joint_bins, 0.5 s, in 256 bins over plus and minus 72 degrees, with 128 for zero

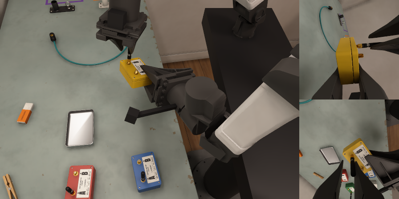R joints 30 26 71 70 82 -43, 421 -101 183, 14 24 -96, -96 29 -6, 22. L joints 48 30 142 -74 74 -104, 384 -71 126, 43 -89 -14, -13 -22 97, 27. Camera 381 296 559, -2 -56 -83, -100 2 1

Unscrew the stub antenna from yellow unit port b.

116 131 125 129 125 228 76 128 128 128 128 128 128 59
